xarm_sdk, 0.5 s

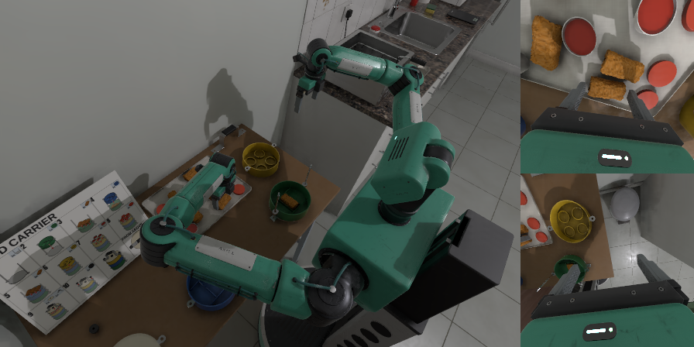R 525 -339 310, 0 0 -100, 0 -100 0, 110. L 574 76 37, 0 1 -100, 18 -98 -1, 80. Base. Camera 93 538 1034, 36 -52 -78, -76 -65 8
right.set_servo_cartesian([524.7, -338.8, 310.2, -179.8, -0.2, 0.0])
right.set_gripper_position(850)
left.set_servo_cartesian([574.1, 76.1, 36.8, -179.7, 0.0, 10.2])
left.set_gripper_position(618)
base.move(0.0, 0.0, 0.0)

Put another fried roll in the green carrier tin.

right.set_servo_cartesian([524.5, -338.8, 310.3, -179.8, -0.2, 0.0])
left.set_servo_cartesian([574.0, 76.3, 24.8, -179.7, -0.1, 10.2])
left.set_gripper_position(595)
base.move(0.1, -0.1, 0.0)
